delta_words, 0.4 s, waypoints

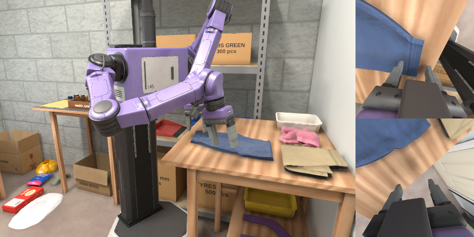R 153 305 761, 25 97 -8, 64 -22 -74, 70. L 81 342 1030, 4 99 11, -95 0 31, 59. Base. Camera 393, 0 28 96, 100 1 0

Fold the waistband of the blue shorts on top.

R near 1 tipaway 0 L down 3 tipaway 0 B500500500
